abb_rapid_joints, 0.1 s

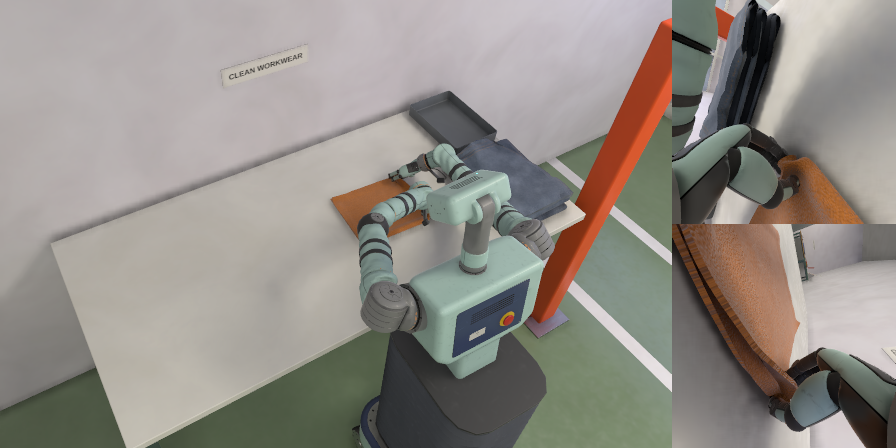R joints 58 32 -11 45 104 -73 -82, 699 -245 15, 53 9 -84, 10 98 17, 10, tips 14 33 101, 17 54 104, 4 56 104. L joints 97 -3 -89 51 92 -43 -8, 506 -240 13, 38 7 -92, 3 100 9, 10, tips 13 -31 101, 17 -52 103, 3 -55 104. Torso joints 213. Base. Camera -558 770 1554, 57 -34 -75, -49 -87 3
T_ROB_R: MoveAbsJ [57.6,32.2,-11.4,45.3,103.8,-73.3,-82.5], vmax, fine, tool0;
T_ROB_R: g_MoveTo 9.7;
T_ROB_R: Set_thumb [13.8,32.9,100.9];
T_ROB_R: Set_index [17.2,54.3,103.9];
T_ROB_R: Set_middle [3.7,56.2,103.6];
T_ROB_L: MoveAbsJ [96.8,-3.0,-89.5,51.5,91.9,-42.7,-8.4], vmax, fine, tool0;
T_ROB_L: g_MoveTo 9.7;
T_ROB_L: Set_thumb [12.9,-31.1,101.2];
T_ROB_L: Set_index [17.0,-51.7,103.2];
T_ROB_L: Set_middle [3.3,-55.1,103.6];
Set_torso [213.0];
Set_base [0.0,0.0,0.0];

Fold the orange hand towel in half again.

T_ROB_R: MoveAbsJ [57.7,32.0,-10.9,44.2,104.2,-73.4,-83.7], vmax, fine, tool0;
T_ROB_R: g_MoveTo 7.7;
T_ROB_R: Set_thumb [13.7,32.7,101.4];
T_ROB_R: Set_index [17.4,50.4,102.9];
T_ROB_R: Set_middle [3.7,55.0,103.5];
T_ROB_L: MoveAbsJ [96.8,-4.0,-89.1,49.8,92.9,-43.5,-9.5], vmax, fine, tool0;
T_ROB_L: g_MoveTo 7.6;
T_ROB_L: Set_thumb [13.9,-31.6,102.3];
T_ROB_L: Set_index [17.2,-50.3,104.0];
T_ROB_L: Set_middle [3.3,-54.2,103.4];
Set_base [0.1,0.0,0.0];
